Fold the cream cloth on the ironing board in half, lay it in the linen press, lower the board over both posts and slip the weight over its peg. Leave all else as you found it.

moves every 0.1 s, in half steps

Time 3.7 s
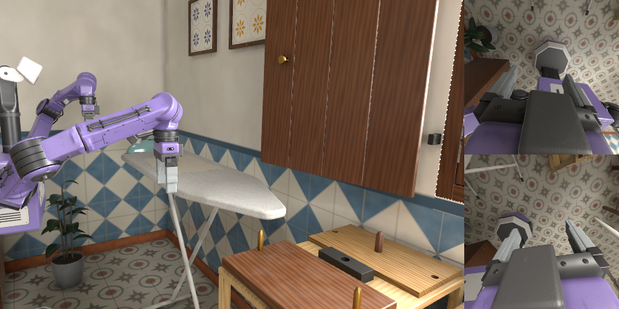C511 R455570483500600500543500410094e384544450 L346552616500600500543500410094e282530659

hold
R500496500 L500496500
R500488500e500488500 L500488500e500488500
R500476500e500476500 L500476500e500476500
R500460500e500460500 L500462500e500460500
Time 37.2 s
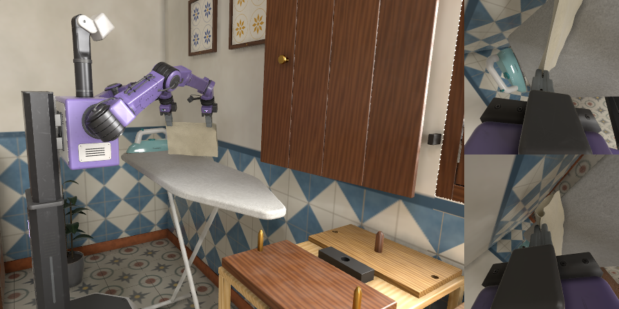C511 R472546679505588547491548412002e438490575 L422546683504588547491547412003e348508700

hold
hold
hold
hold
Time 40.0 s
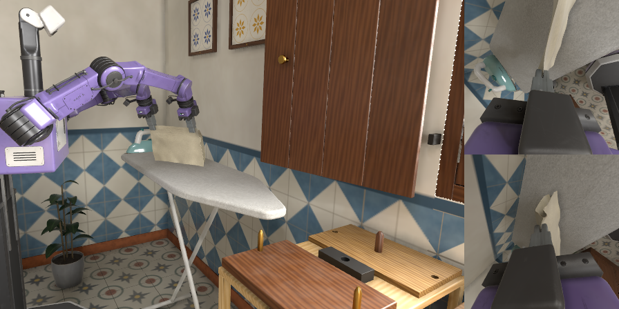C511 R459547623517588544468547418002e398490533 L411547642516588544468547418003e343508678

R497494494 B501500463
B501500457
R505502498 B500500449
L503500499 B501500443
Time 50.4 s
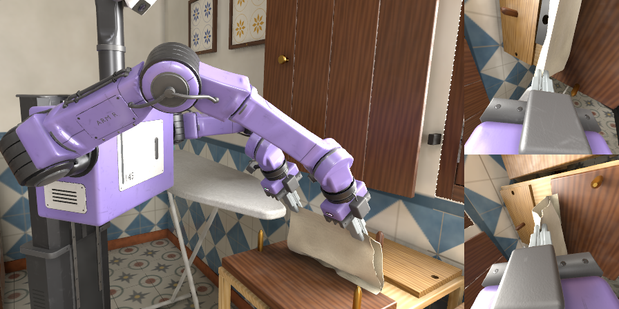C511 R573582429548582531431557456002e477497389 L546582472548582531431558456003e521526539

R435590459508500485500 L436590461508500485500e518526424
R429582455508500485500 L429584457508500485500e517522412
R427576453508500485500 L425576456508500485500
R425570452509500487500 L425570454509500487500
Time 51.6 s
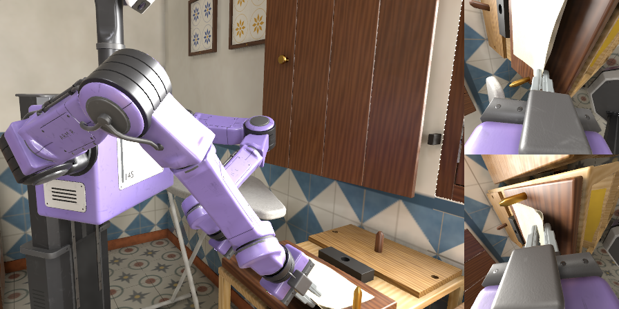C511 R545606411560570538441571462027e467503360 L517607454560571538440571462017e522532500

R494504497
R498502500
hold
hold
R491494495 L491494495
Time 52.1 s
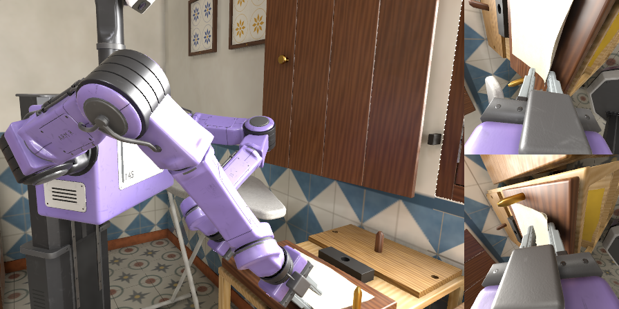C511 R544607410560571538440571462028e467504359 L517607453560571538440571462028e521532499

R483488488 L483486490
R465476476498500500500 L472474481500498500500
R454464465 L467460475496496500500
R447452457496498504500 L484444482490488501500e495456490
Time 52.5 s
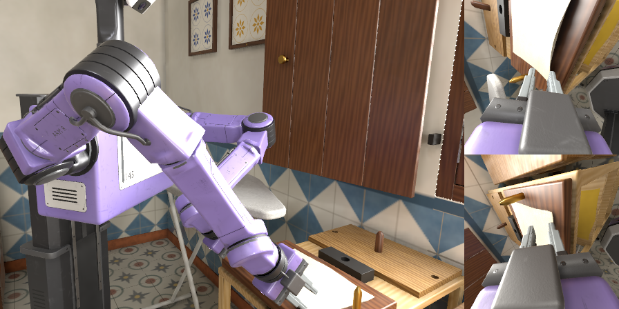C511 R540604407560571538440571462028e463500357 L514604451559571538441570461028e520529495

R447446453495498507500 L512432495482482500500e505454526
R453440453493498511500 L548426513476474501500e518460573
R459442454493498513503 L575428526470470501500e520470598
R465446457493496511500 L598442534468466501500e520490615
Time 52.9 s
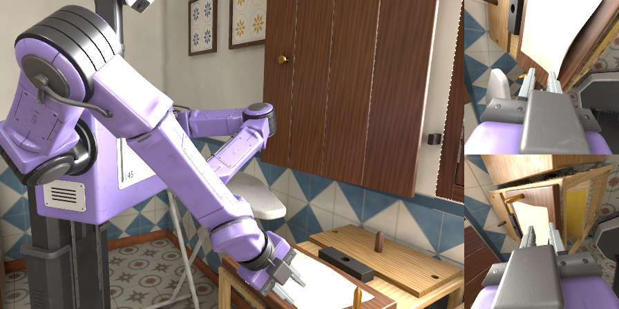C511 R532595400556574536438567459031e453491353 L518593451555575536446565447028e522522502

R468454461493492511508 L612456536468466501506e514510615
R470462465495490509500 L623474537470466501500e510528612
R472468467495488509509 L629484539470468501510e503538604
R475470468495486507500 L633490538470468501500e499542589
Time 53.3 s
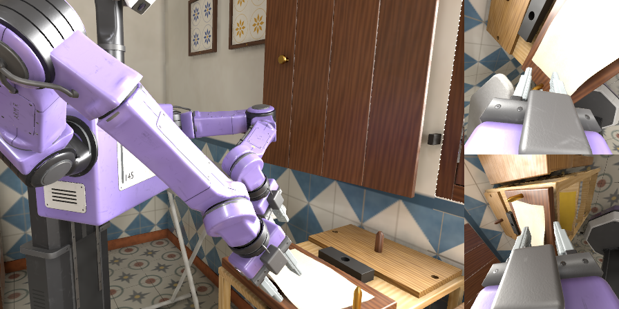C511 R527588394551578536437562454048e443488350 L536587457547582532457553427039e524525520

R473472469495486507509e453502473 L633494540470468499504e494540579
R473470469494486505500e453502473 L633492540470468499500e493534565
R473472469496486504509e451506475 L633496540470468499505e492530555
R477474474496488504500e460506482 L631498540470468499500e491528545
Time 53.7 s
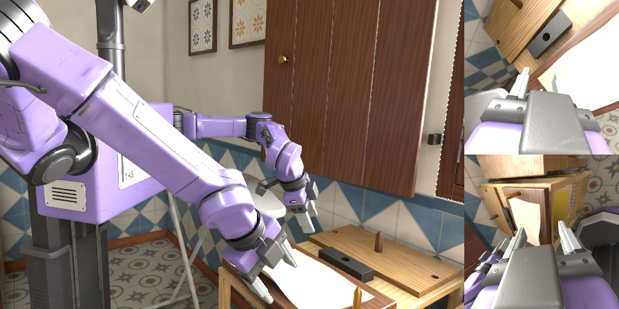C511 R523584389546581538439559448066e435488346 L557586463541587526471540413048e523531532

R482480480498490504504 L629504545470468499500e492526535
R489486487498494504500 L628514549470468499500e491524531
L626524553470470499500e492528523
R498496496 L624528553470470499500e495526513
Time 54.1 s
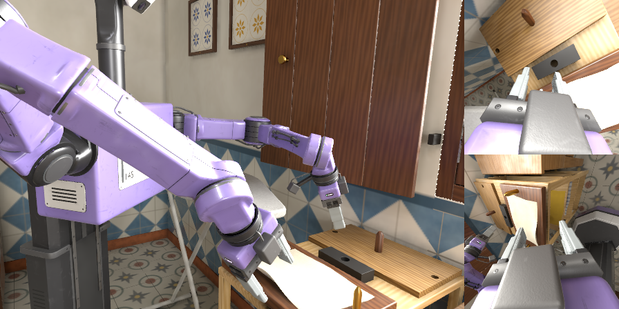C511 R521581386542582539440558445070e431489344 L578587471537591519488525404048e522535537

L622532555470470499500e498526502
L621534556470470499500e499526494
L616532552472472499500
L597532544476476499500
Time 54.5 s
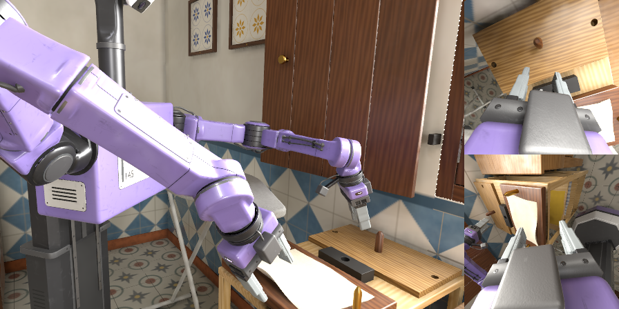C511 R521581386542582539440557444070e431488344 L597592480534593510504509400048e521539536

L576528534482482500500
L548522521488488499500
L525514507
L510508499
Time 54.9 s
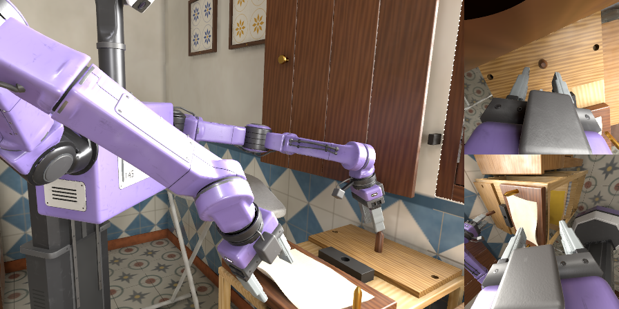C511 R521581386542582539440557444070e431488344 L607596485533594505513501401048e522540533

hold
hold
hold
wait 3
L498500498
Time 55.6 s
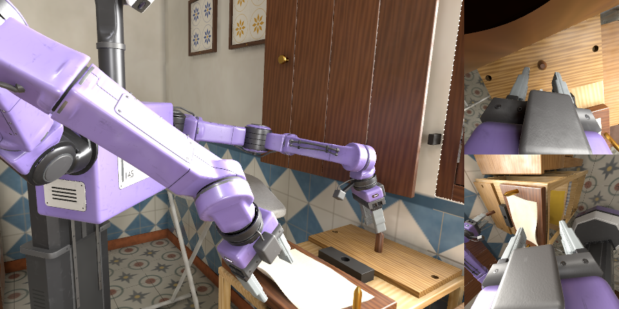C511 R521581386542582539440557444070e431488344 L607597485534594505513500401048e522540533

hold
hold
hold
L504504500
L510510501
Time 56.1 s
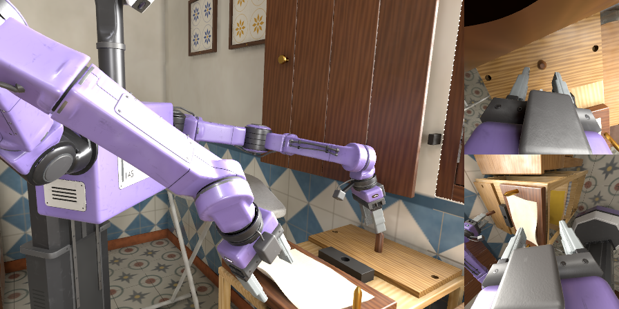C511 R521581386542582539440557444070e431488344 L608597484534594504513500401048e522540533

L518524502
L524538501
L526552503
L526558503
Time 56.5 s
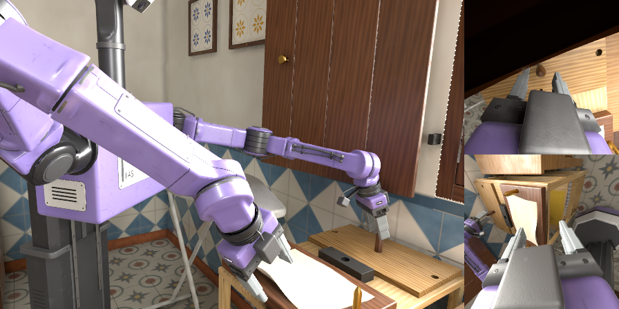C511 R521581386542582539440557444070e431488344 L611603485533594505513500401048e522542528

L523554504
L518546502
L512532501500500498500
L508520501
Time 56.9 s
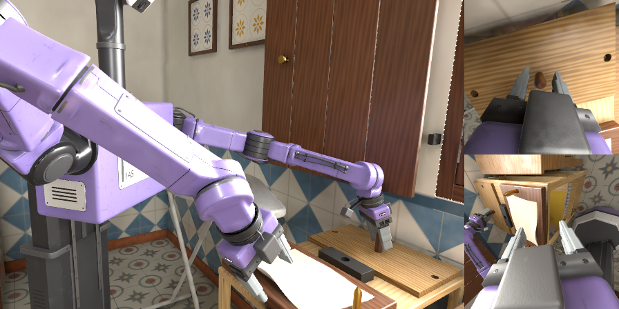C511 R521581386542582539440557444070e431488344 L614610485534594504512500401048e522545522

hold
hold
hold
L500500500500500500460
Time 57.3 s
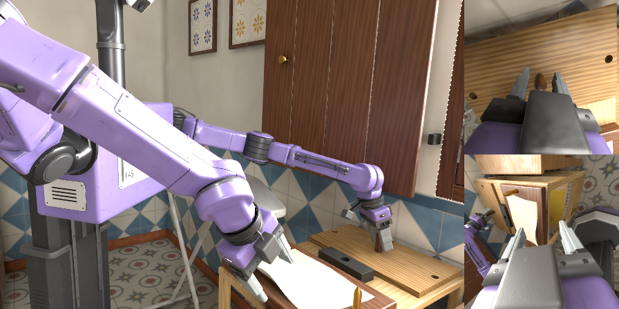C511 R521581386542582539440557444070e431488344 L614611485534594504513500401048e522545521

L500500500500500500460e498508502
L500500500500500500460
L500500498500500500479
hold
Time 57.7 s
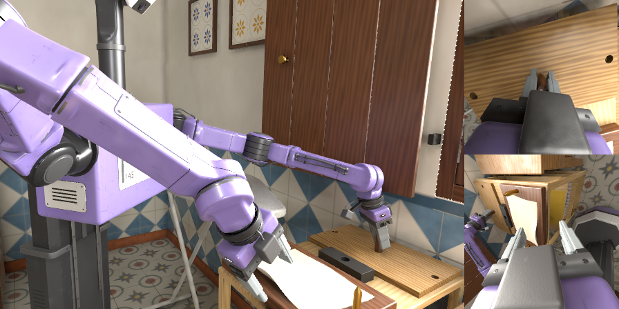C511 R521581386542582539440557444070e431489344 L614611485534594505513500401022e522546521

hold
hold
L500488498
L498474498
L498448498
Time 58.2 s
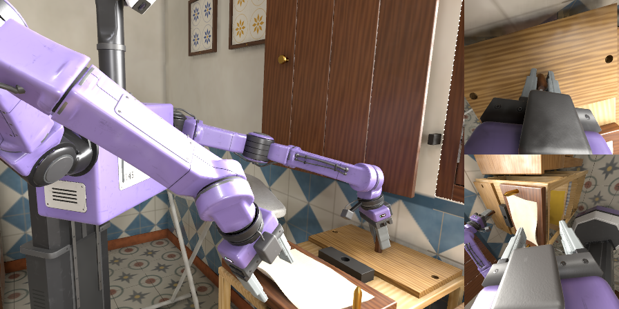C511 R521581386542582539440557444070e431489344 L614611485534594505513500401022e522546522

L496422498
L483408490
L463404478e500470542
L437414458
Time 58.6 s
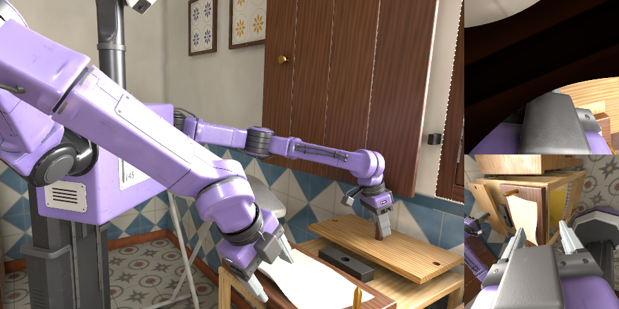C511 R521581386542582539440557444070e431489344 L613600484534594505513501401022e523541526

L413426443
L396438431
L383444424e496480535
L379450420e496482523
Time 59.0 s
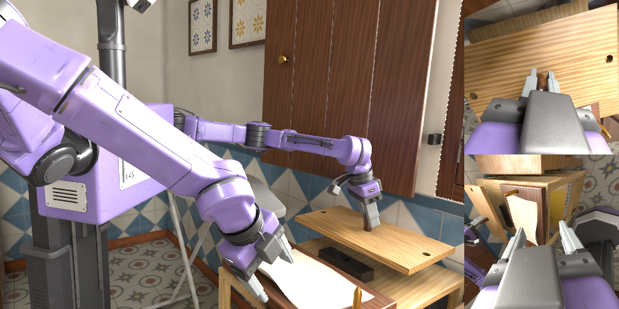C511 R521581386542582539440557444070e431489344 L598590474534594505513501401022e522537533

L377456420e499486510
L379468420
L377480418
L375488417
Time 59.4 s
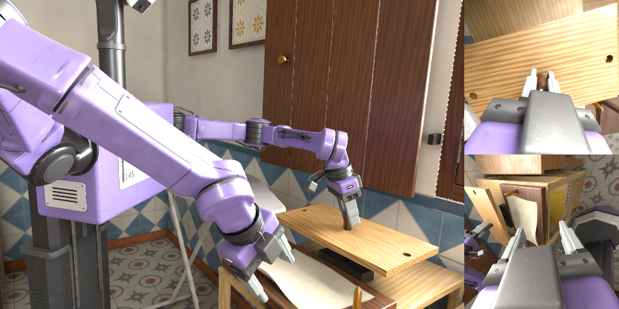C511 R521581386542582539440557444070e431489344 L580585462534594505513500401022e522535534

L373494417e507488469
L375496419e506494463
L379498420
L392498431
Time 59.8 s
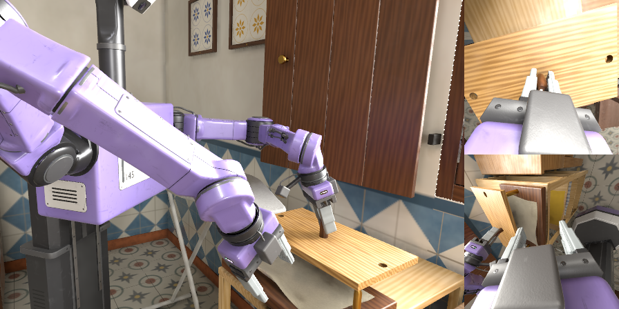C511 R521581386542582539440557444070e431488344 L561585449534594505513500401022e523533528

L410498443
L438496462
L463496478
L481496490
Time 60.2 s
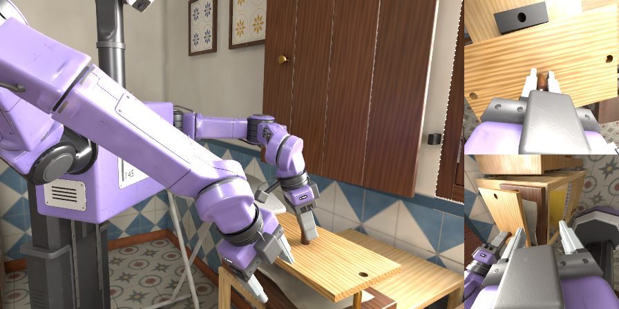C511 R521581386542582539440557444070e431488344 L549585441534594505513500401022e524531523

hold
L496494498
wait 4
L498494502
hold
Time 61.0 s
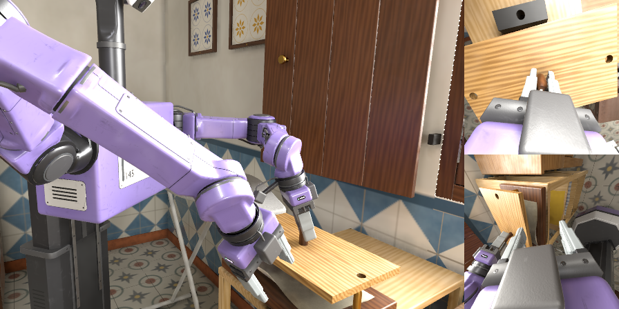C511 R521581386542582539440557444070e431488344 L548586441534594504513500401022e524531522

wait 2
L498496500
L496500502
L496508502e500512500
L496516502
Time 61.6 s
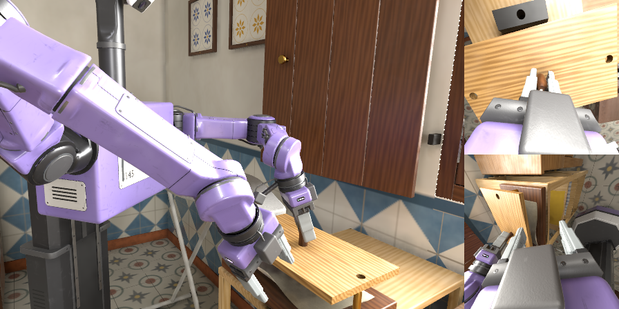C511 R521581386542582539440557444070e431488344 L548587441534594504513500401022e524532523

L496528502
L496536500500502500500
L496550500
L496556500e498532496
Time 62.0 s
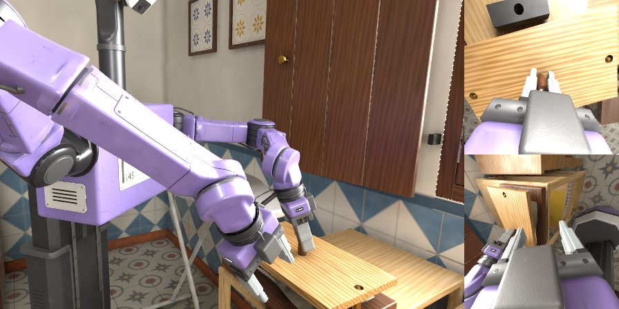C511 R521581386542582539440557444070e431489344 L548594441534594504512500401022e524535523

L498556502e496538500
L498548502e496532500
L498532502
L498522500500500500530
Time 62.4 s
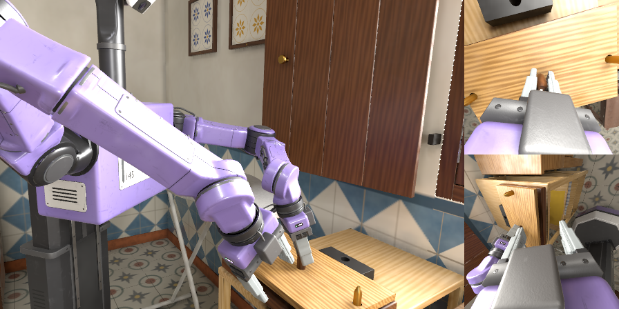C511 R521581386542582539440557444070e431489344 L548602442534594504512500401022e523541522

hold
hold
hold
hold
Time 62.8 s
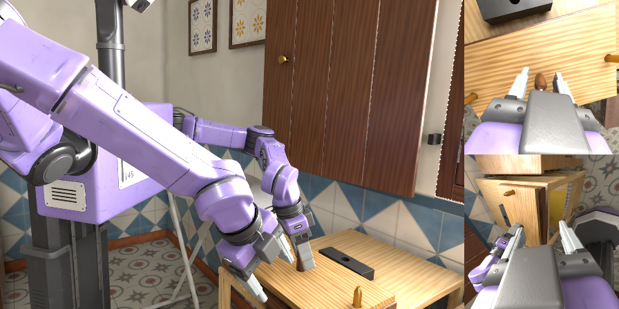C511 R521581386542582539440557444070e431489344 L548603441534594504512500401052e523541522

hold
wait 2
L500488500500504502500
L500472500500512504500
L500444500503522508500
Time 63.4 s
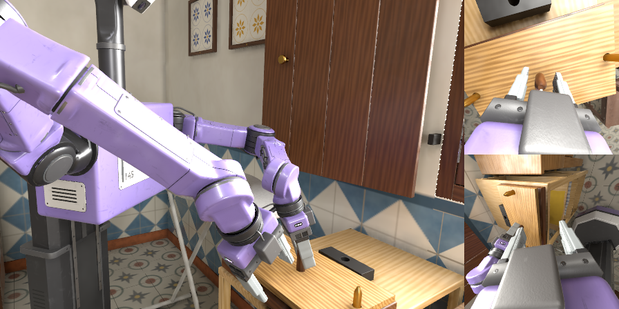C511 R521581386542582539440557444070e431489344 L548601441533594503509500400052e523540523

L500424500505534510500e502472516
L509418505505542512500
L517430512505546514503
L535454524507546513500
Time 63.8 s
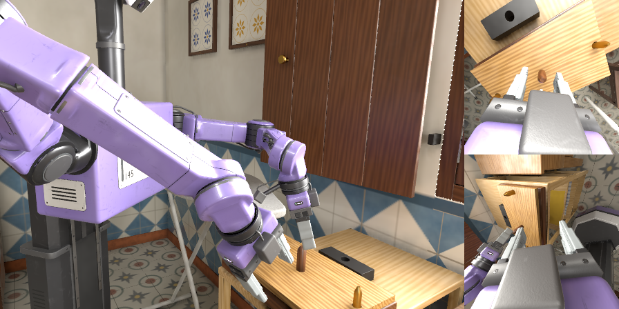C511 R521581386542582539440557444070e431488344 L549589442528596499486503401055e523536526

L546478531507548513500
L554494539507548513500e495516529
L557502540506548515503
L559502542506548515500
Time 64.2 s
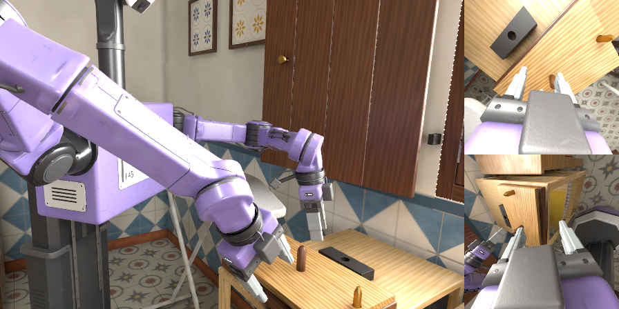C511 R521581386542582539440557445070e431489344 L557587448519598497461505408058e523537530

L557504542506548515500
L559512542507548513500
L561524542507548513500e498522496
L561544544507548513500e495532494
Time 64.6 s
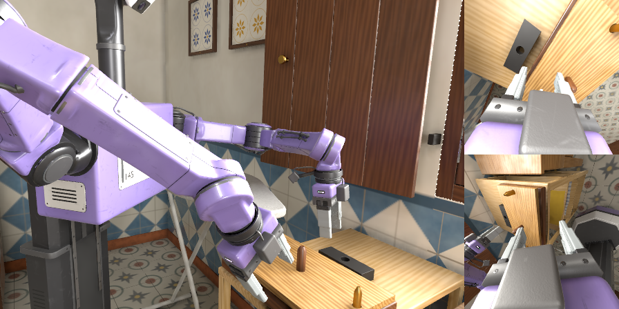C511 R521581386542582539440557444070e431489344 L567589455510599497438504422058e522539531

L563564546507548513503e496540484
L563576546505548512500
L559580544505546512500
L548574537505538510500
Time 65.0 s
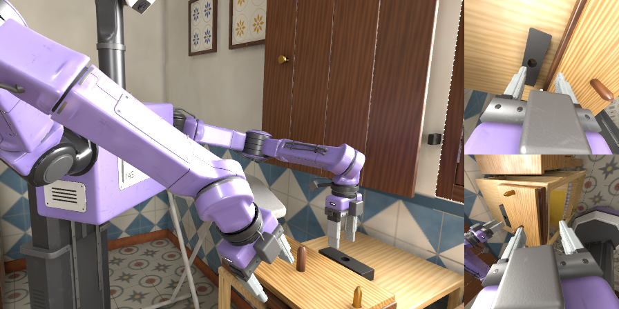C511 R521581386542582539440557444070e431489344 L577601462502600498420501440061e522545528

L537560528505528506500
L524542516502516502500
L511524507
hold
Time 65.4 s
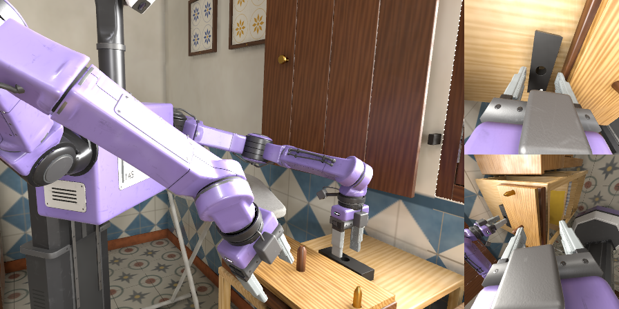C511 R521581386542582539440557444070e431489344 L580608465500600500414500448061e522548525

L500504502
L500502502500500500500
hold
L500500500
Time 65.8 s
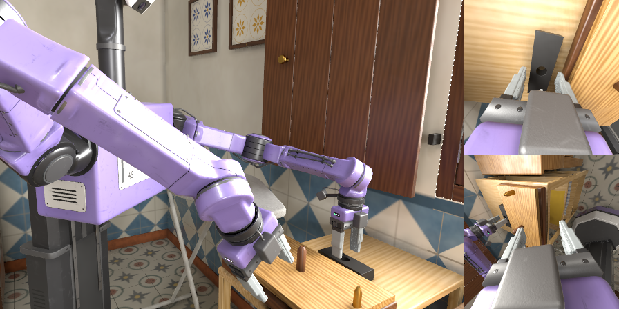C511 R521581386542582539440557444070e431489344 L580608465500600500414500449061e522548525

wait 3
L500502500
L500506500
L500514500
L500524498502502500503e497514490
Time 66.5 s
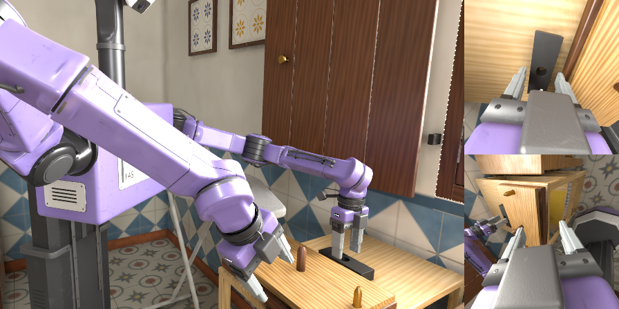C511 R521581386542582539440557444070e431489344 L580609465500600500414500448061e522548525

L500532498e495520490
L500538498
L500538500
L500534500
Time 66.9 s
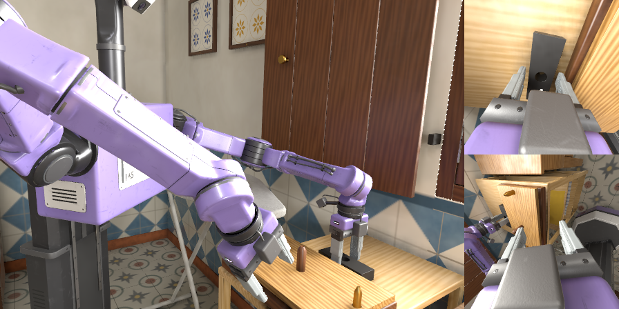C511 R521581386542582539440557444070e431489344 L580614465500600501414500449064e521551523

L500524500
L500516500
L500508500
hold
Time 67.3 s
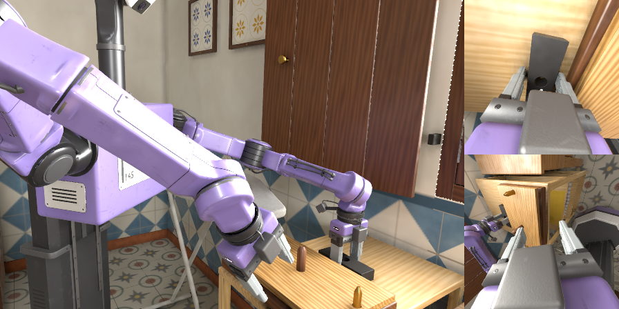C511 R521581386542582539440557444070e431489344 L580618465500600501414500449064e521552522

hold
L500500500500500500460
L500500500500500500460
L500500500500500500460
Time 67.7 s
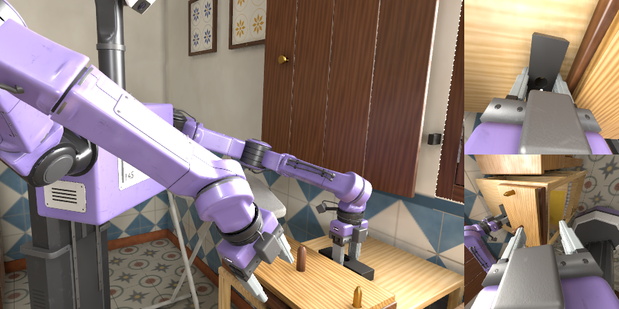C511 R521581386542582539440557444070e431489344 L580618465500600501414500449050e521552522

L500500500500500500490
L500500500500500500490
L500500500500500500490
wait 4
L500488500
L500474500
L500448500
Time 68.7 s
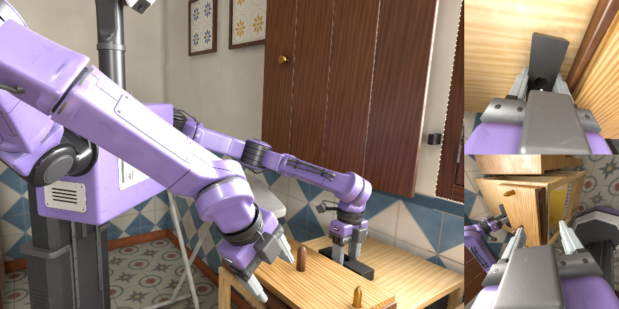C511 R521581386542582539440557444070e431489344 L580618465500600501414500449050e521552523

L498418498e505470514
L491394493e506466515
L478376484
L461380472498498498500
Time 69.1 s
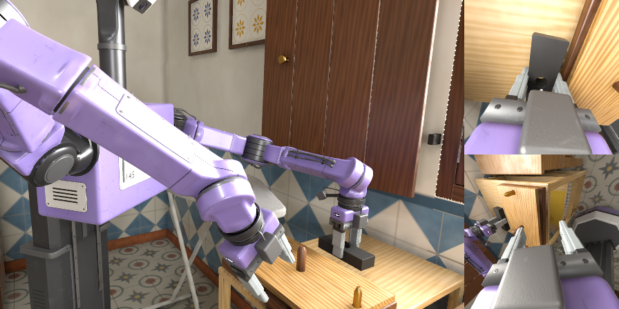C511 R521581386542582539440557444070e431489344 L579606464500600501414500449050e522548525

L443386460498496498500
L424402448
L411412441500496500500e506468497
L403430436e503476494
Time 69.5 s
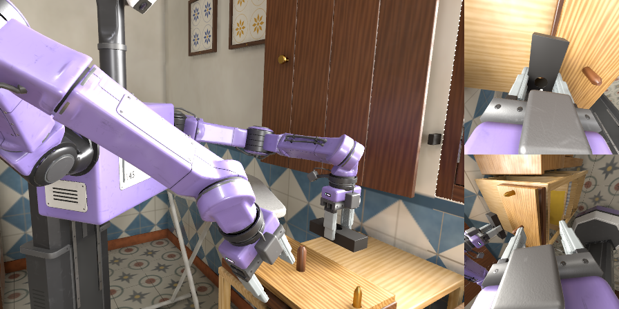C511 R521581386542582539440557444070e431489344 L570591458500600500415500447050e523541527

L400450432e504482483
L400470432
L403482436
L416488445
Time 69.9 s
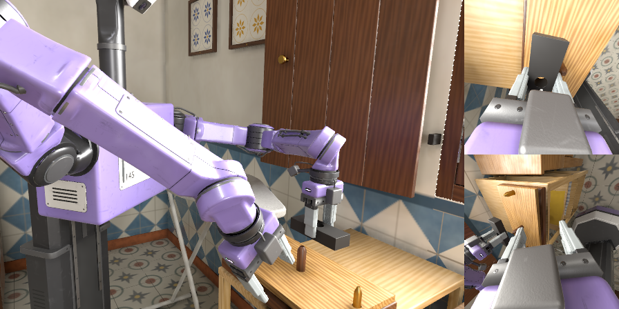C511 R521581386542582539440557444070e431489344 L555587447500600501416500446050e523539525

L431490455
L455490471
L472488483
hold
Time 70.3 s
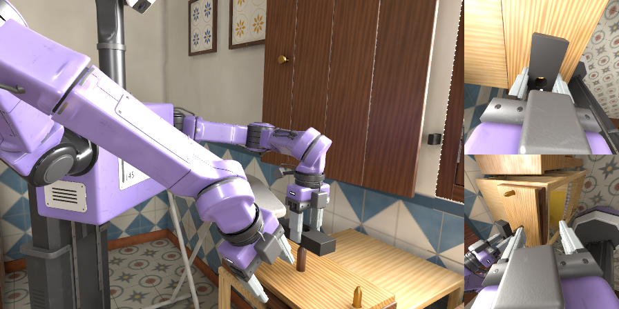C511 R521581386542582539440557445070e431489344 L546587441500600500415500447050e524538522

hold
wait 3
L498492500
L496496500e500510496
L496502500e498514500
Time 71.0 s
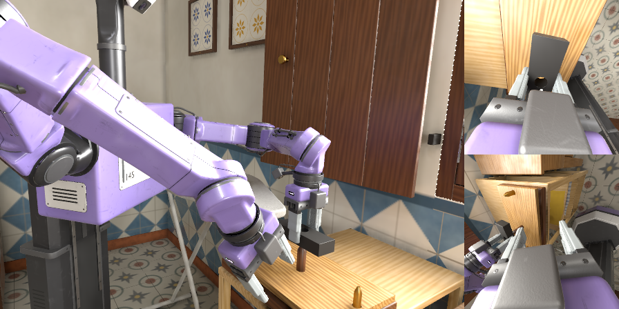C511 R521581386542582539440557444070e431489344 L545587441500600500415500447050e524538522

L496508500500498500500e498516500
L496514500e498514500
L496522500e498514500
L496532500e498516498
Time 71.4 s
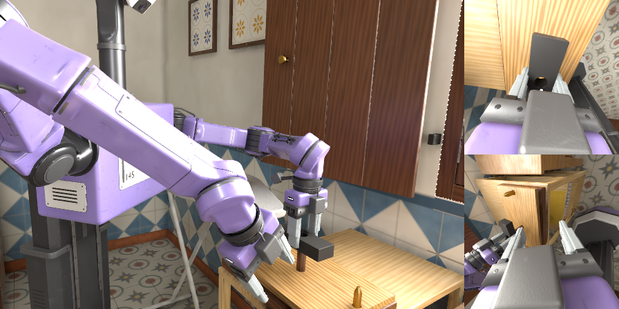C511 R521581386542582539440557444070e431489344 L545591441500600500416500446050e523541522

L498540500
L498548500
L498548500
L498540500
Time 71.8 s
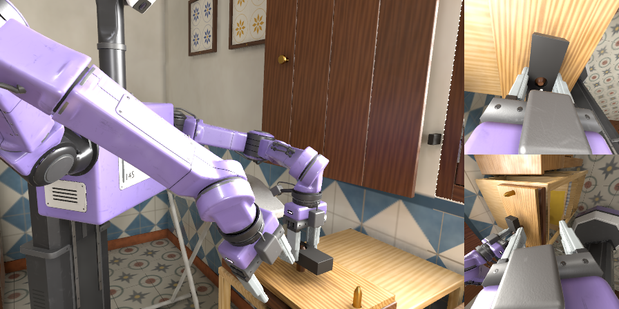C511 R521581386542582539440557444070e431489344 L545599441500600500416500446050e523545522

L498530500
L498518500
L498516500500500500522
hold
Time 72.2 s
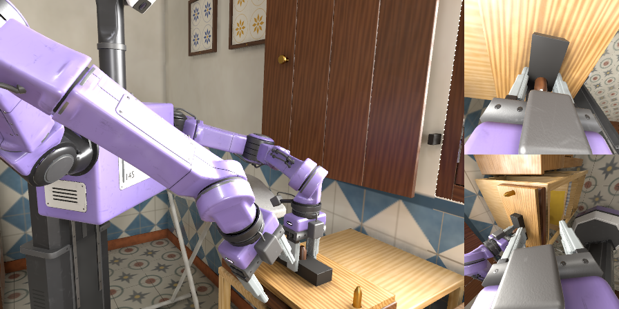C511 R521581386542582539440557444070e431489344 L545605441500600500416500446062e522547521

hold
hold
L500504500
hold
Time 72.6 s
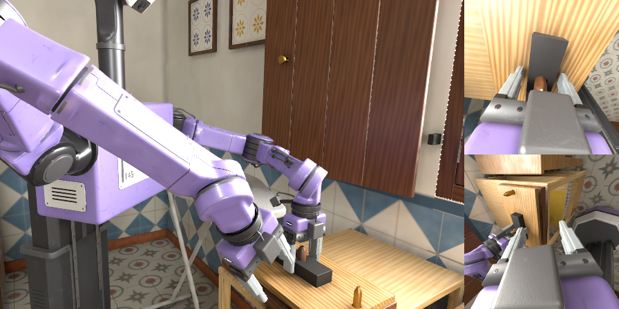C511 R521581386542582539440557444070e431489344 L545605441500600500416500446072e522547521

hold
hold
L500486500e500500500
L500468500e502490502
